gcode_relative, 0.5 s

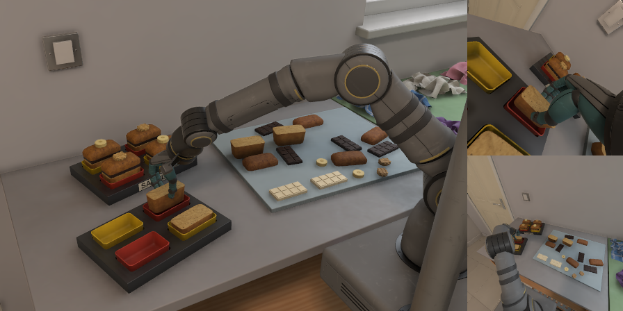R 465 401 75, 0 0 -100, 95 30 0, 31, tips 14 16 105, 18 60 105, 4 61 105. Base. Camera -397 692 693, 76 -41 -51, -47 -88 1

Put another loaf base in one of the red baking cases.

G91 G1 X-0.1 Y0.3 Z-15.5 A0.0 B0.0 C0.3 S33.0
M100 (thumb) -0.1 -7.5 1.1
M100 (index) 0.5 5.3 0.4
M100 (middle) 0.0 3.2 0.9
